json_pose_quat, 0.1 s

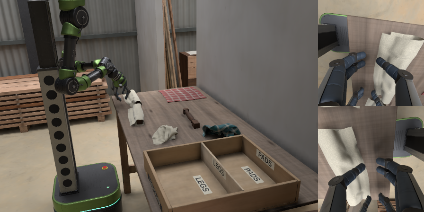R 325 -58 44, 7 5 -100, -100 1 -7, 24, tips 0 -22 145, 12 20 147, -12 20 147. L 324 75 44, 7 -5 -100, 100 1 7, 24, tips 0 21 145, 12 -20 146, -12 -20 147. Base. Camera 104 -1969 685, 23 91 -35, 97 -26 -4
{"right": {"position": [0.325, -0.058, 0.044], "rotation": [0.045, -0.705, 0.708, -0.007], "gripper": 0.024, "thumb": [0.000, -0.022, 0.145], "index": [0.012, 0.020, 0.147], "middle": [-0.012, 0.020, 0.147]}, "left": {"position": [0.324, 0.075, 0.044], "rotation": [0.044, 0.704, 0.709, 0.006], "gripper": 0.024, "thumb": [0.000, 0.021, 0.145], "index": [0.012, -0.020, 0.146], "middle": [-0.012, -0.020, 0.147]}, "base": [0.000, 0.000, 0.000]}

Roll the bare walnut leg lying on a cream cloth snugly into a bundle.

{"right": {"position": [0.326, -0.057, 0.045], "gripper": 0.028, "thumb": [0.000, -0.025, 0.145], "index": [0.012, 0.024, 0.147], "middle": [-0.012, 0.024, 0.147]}, "left": {"position": [0.326, 0.075, 0.045], "gripper": 0.028, "thumb": [0.000, 0.026, 0.145], "index": [0.012, -0.024, 0.146], "middle": [-0.012, -0.024, 0.147]}}
